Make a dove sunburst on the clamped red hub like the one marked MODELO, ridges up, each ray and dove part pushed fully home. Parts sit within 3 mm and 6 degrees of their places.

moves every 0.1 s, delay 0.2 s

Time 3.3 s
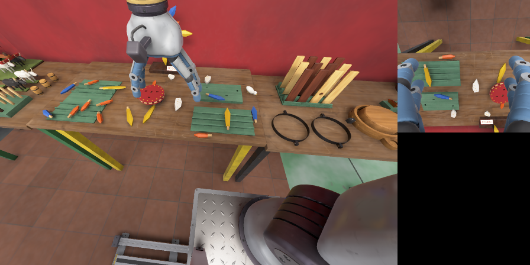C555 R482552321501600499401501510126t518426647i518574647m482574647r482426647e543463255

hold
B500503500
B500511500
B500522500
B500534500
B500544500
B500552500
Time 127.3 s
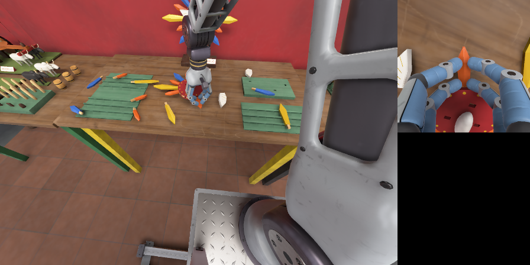C555 R501600366501600497405500470006t518491644i518514645m482512645r482489645e528478299

hold
R499500504t500523485i500465477m500464475r500535475
R500500502t500505496i500484492m500484491r500515491
Rt500483501i500510500m500512500r500488500
R500499502t500475503i500521502m500522502r500477502
Rt500473503i500525503m500527502r500474502
R500498501t500487501i500516502m500522501r500476501
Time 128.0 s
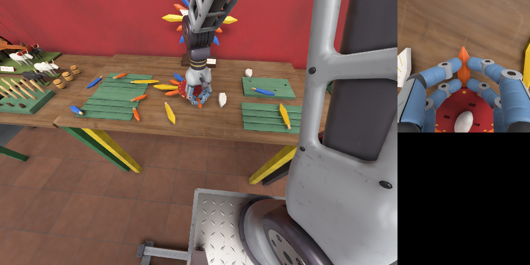C555 R501600366501600498405500470015t518483644i518515644m482514644r482486644e528478299

R500496500t500497500i500505500m500507500r500492500
R502491500m500499500r500501500
R509484502499501502500
R520480506499503504500t500501500
R538483511497507507500
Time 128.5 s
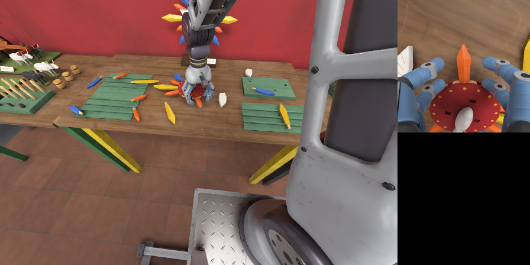C555 R502595367500600498404499471053t518465647i518534647m482535647r482464646e530477297

R551490515495511510500
R558496517494513512500
R557500517494512512500
R546506513495509508500
R531510508497505504500
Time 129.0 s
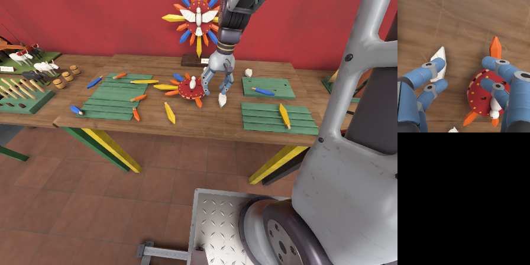C555 R524590373483598492402482488052t518466647i518534647m482534647r482465646e545477301

R514508504
R505503502
R500500500
hold
hold
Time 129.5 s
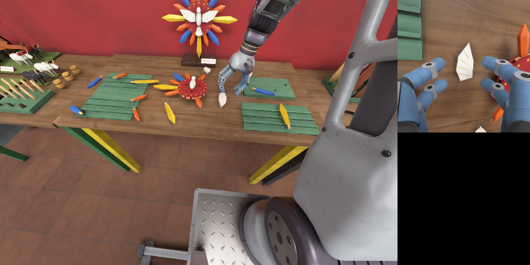C555 R535593376476597490403475495052t518466647i518534647m482534647r482465646e549479304

hold
R497512501503504503500t500501500i500499500m500499500r500501500
R494525501505508505500t500505499i500493499m500493499r500507499
R492532500504508505500t500501500i500499500m500499500r500501500
R491530500503506504500t500503500i500496500m500496500r500504500
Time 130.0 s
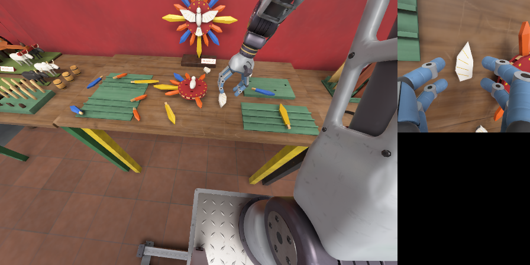C555 R534598376472596495404472499049t518467647i518533646m482533646r482467646e550479305

R493523500502504502500t500499500i500502500m500502500r500499500
R496512500i500501500m500501500r500499500
R498505500
hold
hold
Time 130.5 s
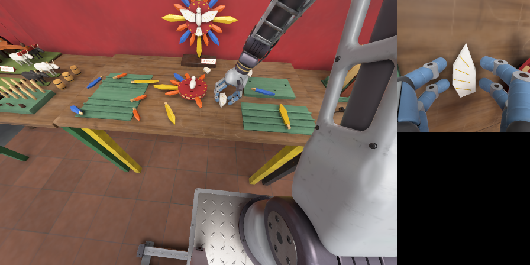C555 R530608377469595500405469504048t518468646i518532646m482532646r482468646e549482309

Ri500494501m500494501r500506501
Rt500510501
Ri500493500m500494500r500506500
Ri500495500m500493500r500507500
hold
Rm500493500r500507500
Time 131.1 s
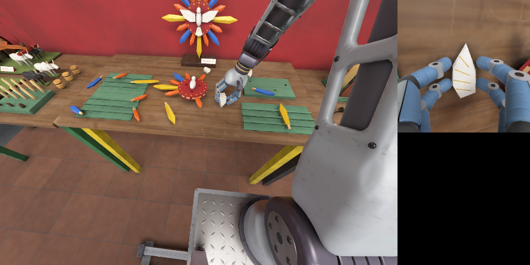C555 R530608377469595500405469504032t518477647i518525647m482526647r482474647e549482309

Rm500491498r500508499
Rm500490498r500510498
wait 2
R500495500m500490498
R500488500
R500473500499504500500
R499460500497511500500
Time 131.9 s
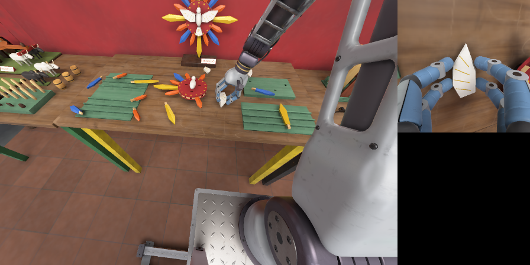C555 R530605376469595499405469505029t518478647i518523647m482525648r482475648e549481308

R496453501494524499500
R490456503491535498500
R478468507489541498500
R466481512489543499500
R459491514490543499500
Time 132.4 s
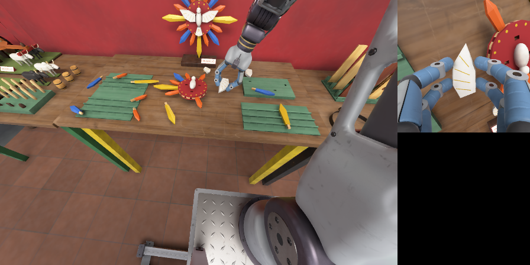C555 R526585378472596502418475551029t518478647i518523647m482525648r482475648e547474297

R457496514491543499500
R457500515491544500500
R457500515492544501500
R457500515492544501500
R456501515493544501500
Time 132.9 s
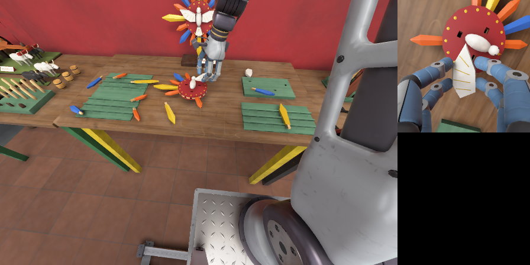C555 R504582386477597506480489597029t518478647i518523647m482525648r482475648e537477301

R455505515494542501500
R456509515495537502500
R470514510497523501500
R486515505499510501500
R496511502
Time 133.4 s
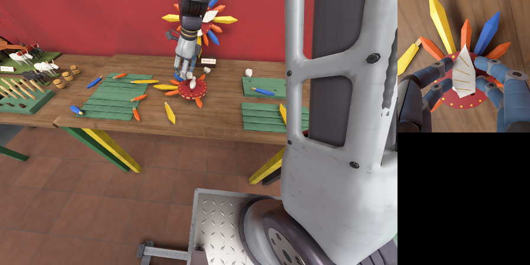C555 R482587394482598509546500589029t518478647i518523647m482525648r482475648e525485308

R499506501
hold
hold
hold
R500505499500500501500
R501509498500499502500
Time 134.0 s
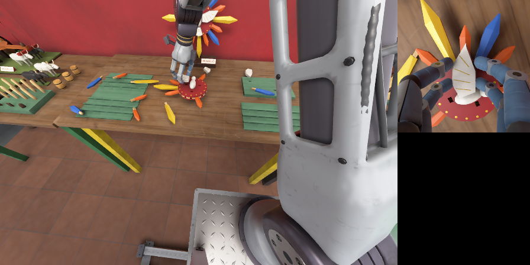C555 R481589394482598510547500588029t518478647i518523647m482525648r482475648e524486309

R501509498500499502500
R500506499
R500505500
R500505500
R500505500
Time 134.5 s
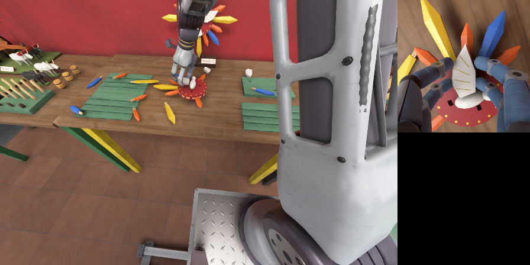C555 R481593394479597510546501589029t518478647i518523647m482525648r482475648e524486310

R500505500
R500503500
hold
hold
hold
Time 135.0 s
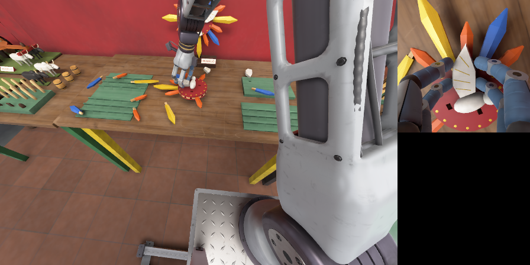C555 R481595394479597510546501589029t518478647i518523647m482525648r482475648e524487311

Rm500493499r500503499
Rm500497500r500501500
Rm500501500r500499500
Rt500499500i500501500
Rt500498500i500502500m500501500
Rm500501500r500499500
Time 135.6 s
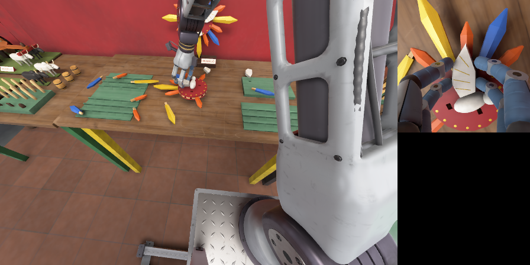C555 R481595394479597510546501589030t518477647i518524647m482526648r482474648e524487311

R500501500t500496500i500504500m500504500r500497500
Rt500494500i500506500m500507499r500495499
Rt500491500i500509500m500511499r500492499
Rt500492500i500508500m500512499r500491499
Ri500504499m500509498r500495499
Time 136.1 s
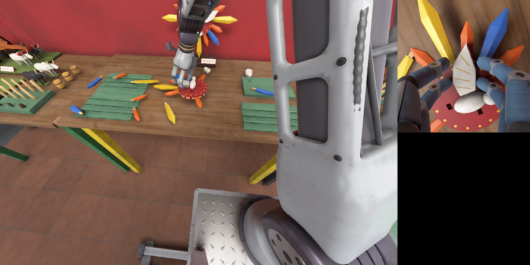C555 R481595394479597510546501589043t518471647i518530647m482531647r482469647e524487311

Rr500499500
Rm500498500r500501500
Rm500496501
hold
hold
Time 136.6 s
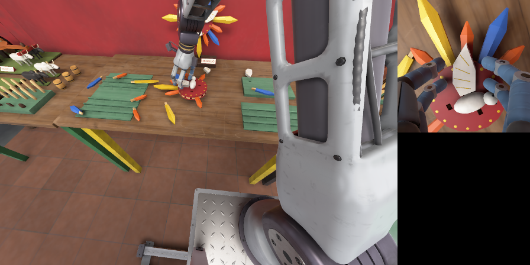C555 R481595394479597510546501589052t518466647i518534646m482536646r482465647e524487311

R500496500
R500493500m500499500
R500491500
R499491498
R495493486
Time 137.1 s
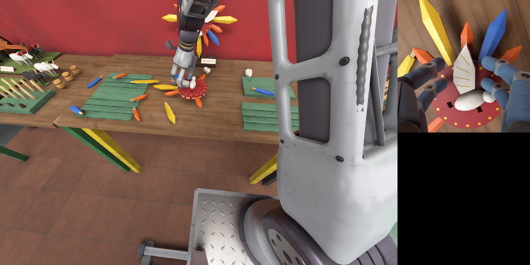C555 R481593394479597510546501589052t518466647i518534646m482535647r482465647e524486310

R491498476
R493504481
R497510493
R500510499
R500509499
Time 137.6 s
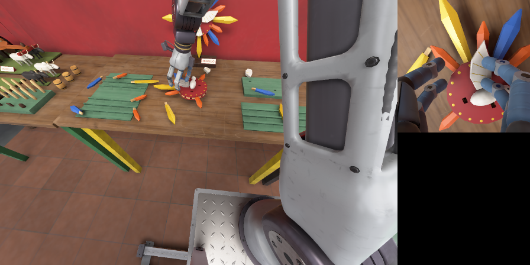C555 R478593387479597511546500589052t518466647i518534646m482534646r482465647e524483306

R500504499
R500499499
R500498499m500500502
hold
hold
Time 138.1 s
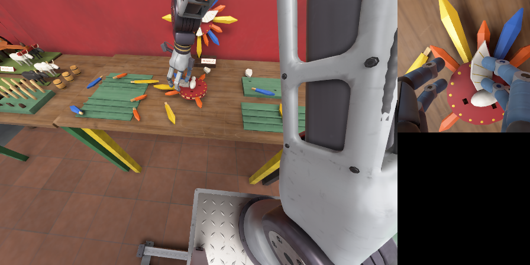C555 R478592386480597510546500589052t518466647i518534646m482535647r482465647e524483305

hold
R492494495501495499500t500503500i500499501m500498500r500502500
R482489490502488498500t500506500i500495501m500494500r500506500
R476490486504476496500t500509499i500492500m500491499r500509499
R476496486505465494500t500511500i500489500m500489500r500511500
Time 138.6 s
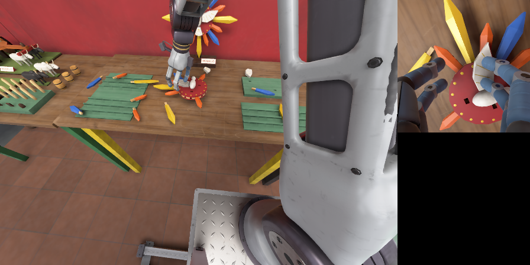C555 R475590384480597510539499592049t518468647i518533647m482533647r482467647e523482304

R475498486506460494500t500506500i500493500m500494500r500511500
R476499486506459494500t500505500i500495500m500495500r500505500
R477499486506459494500t500501500m500498500r500501500
R477499486505458494500t500507498i500492498m500491498r500506498
R477499486504458494500t500502500i500498500m500498500r500502500
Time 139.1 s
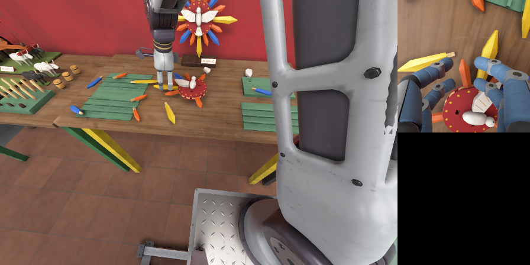C555 R462588377485599507469488594028t518479647i518523647m482523647r482478647e516483301

R478499487504459494500t500503499i500496499m500496499r500504499
R478500487504459495500t500498501i500501501m500501501r500499501
R477500486503458495500m500501500
R477500486503458495500
R477499487502458495500
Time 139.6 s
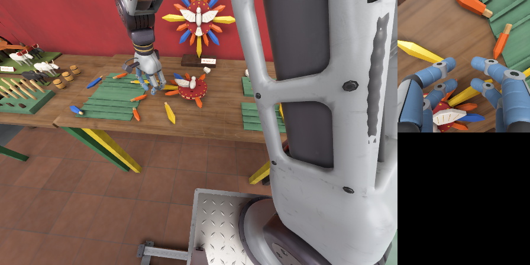C555 R450588369490599505411489544022t518481647i518519647m482519647r482481646e509485299

R477499487502458495500
R477500487501458496500
R477499486501459496500
R477500486501459496500
R476501485500458497500
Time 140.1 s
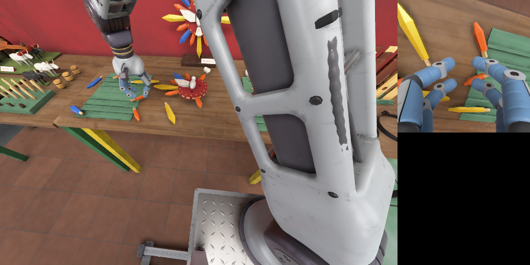C555 R438588362496600502405497469023t518480647i518520647m482520646r482481647e501488298

R475502485499460497500
R475506485499471498500
R478510487500484499500
R487508492500493499500
R496503497500498500500
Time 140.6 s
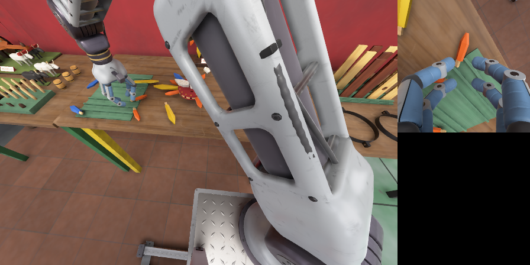C555 R425590354500600500438500421023t518480647i518520647m482520646r482481647e492493297

hold
hold
R492510507t500501500i500499500m500499500r500501500
R485521513500501500500
R484532514
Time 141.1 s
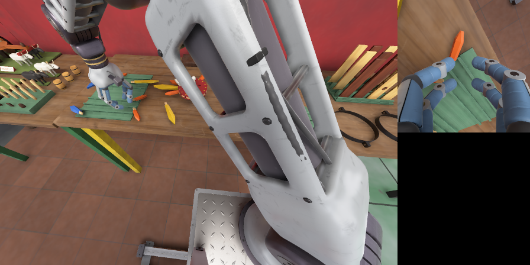C555 R422593356500600500440500420023t518481647i518520647m482519646r482481647e491495298

R488532510
R494526506
R499514501
R504505497
R508502493
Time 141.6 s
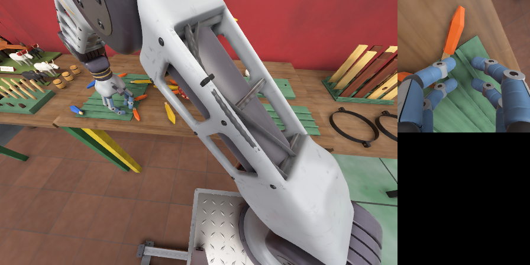C555 R418606359500600500439500421022t518481647i518519647m482519646r482481647e484505303

R512500490
R514499490
R512500492
R508500494
hold
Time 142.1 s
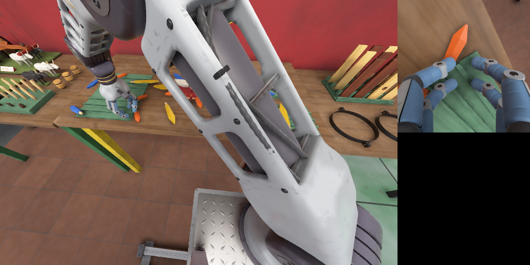C555 R424606355500600500439500421022t518481647i518519647m482519646r482481647e488499300

hold
R500500500
hold
R500498500t500499500i500501500m500501500r500498500
R500486500t500495500i500505500m500505500r500495500
R503474499500504500500t500492500i500507500m500508500r500492500
